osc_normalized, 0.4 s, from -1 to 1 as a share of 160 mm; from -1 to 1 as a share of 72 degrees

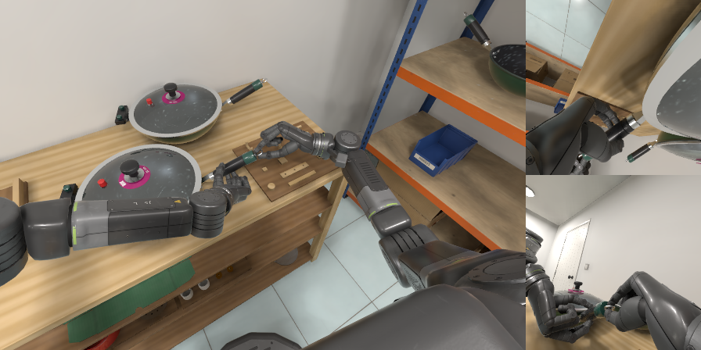R 514 -205 153, 15 88 -46, 54 31 78, 0, tips 15 36 124, 17 53 126, 6 43 74, -10 40 66, -21 39 60. L 520 -111 106, 97 -25 -2, 14 44 89, 24, tips 15 -27 124, 24 -66 125, 7 -66 125, -10 -43 55, -22 -42 51. Base. Head -22 50. Camera 65 -31 632, 59 -24 -77, -38 -93 0

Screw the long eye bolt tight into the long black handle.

[-0.007, 0.008, 0.003, 0.083, 0.448, -0.236, 1.00, 0.001, 0.030, 0.001, -0.003, 0.017, 0.004, 0.000, 0.000, 0.000, 0.000, 0.000, 0.000, 0.000, 0.000, 0.000, -0.004, 0.000, 0.002, 0.000, 0.000, 0.000, 0.81, 0.000, 0.000, 0.000, 0.000, 0.000, 0.000, 0.000, 0.000, 0.000, 0.000, 0.000, 0.000, 0.000, 0.000, 0.000, 0.000, 0.000, 0.000, 0.000, 0.000]
